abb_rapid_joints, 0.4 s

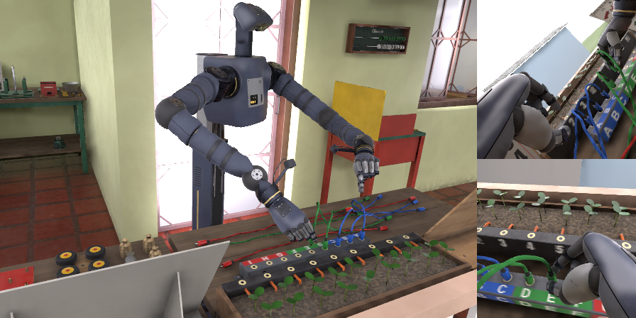R joints 61 76 -90 88 37 -14 104, 593 -457 82, 40 47 -79, 79 -61 4, 2, tips 12 34 125, 16 58 126, 7 44 65, -10 42 57, -22 41 52. L joints 60 3 -69 57 114 -23 -69, 643 -189 155, 30 -57 -77, -18 76 -63, 15, tips 15 -26 124, 15 -68 125, 7 -44 74, -10 -40 66, -22 -39 60. Torso joints 719. Base. Camera 919 -1349 611, -51 80 -32, 83 55 4
T_ROB_R: MoveAbsJ [61.0,76.0,-89.8,88.2,37.3,-14.4,103.8], vmax, fine, tool0;
T_ROB_R: g_MoveTo 1.6;
T_ROB_R: Set_thumb [12.3,34.5,124.6];
T_ROB_R: Set_index [16.2,58.2,126.0];
T_ROB_R: Set_middle [6.8,44.0,65.3];
T_ROB_R: Set_ring [-10.1,42.0,57.5];
T_ROB_R: Set_little [-21.9,41.3,52.4];
T_ROB_L: MoveAbsJ [60.3,3.4,-68.8,57.0,114.1,-23.5,-69.3], vmax, fine, tool0;
T_ROB_L: g_MoveTo 15.0;
T_ROB_L: Set_thumb [15.1,-25.7,124.2];
T_ROB_L: Set_index [14.8,-67.9,125.3];
T_ROB_L: Set_middle [6.5,-43.6,74.1];
T_ROB_L: Set_ring [-9.6,-40.0,65.8];
T_ROB_L: Set_little [-21.6,-38.7,59.9];
Set_torso [718.6];
Set_base [0.0,0.0,0.0];

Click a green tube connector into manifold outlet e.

T_ROB_R: MoveAbsJ [50.7,74.5,-80.9,84.2,30.4,-7.8,114.7], vmax, fine, tool0;
T_ROB_R: g_MoveTo 0.2;
T_ROB_R: Set_thumb [14.2,44.5,121.6];
T_ROB_R: Set_index [16.6,49.8,123.5];
T_ROB_R: Set_middle [6.8,45.0,64.3];
T_ROB_R: Set_ring [-10.1,43.0,57.6];
T_ROB_R: Set_little [-20.9,41.3,52.2];
T_ROB_L: MoveAbsJ [60.3,3.4,-68.7,56.9,114.1,-23.5,-69.4], vmax, fine, tool0;
T_ROB_L: g_MoveTo 15.5;
T_ROB_L: Set_thumb [15.1,-25.7,123.9];
T_ROB_L: Set_index [14.6,-67.6,125.3];
T_ROB_L: Set_middle [6.4,-43.8,74.2];
T_ROB_L: Set_ring [-9.7,-39.2,65.7];
T_ROB_L: Set_little [-21.5,-38.7,60.0];
